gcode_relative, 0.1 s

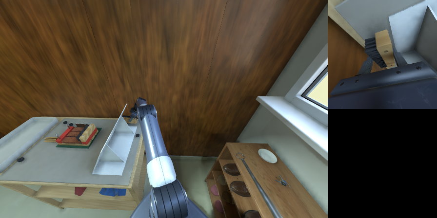R 735 -256 875, 43 30 -85, -59 81 -1, 57. Base. Camera 2 89 1566, 54 -58 -61, -73 -68 0

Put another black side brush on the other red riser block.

G91 G1 X-14.6 Y-8.5 Z16.5 A-0.4 B-0.8 C-5.0 S47.4
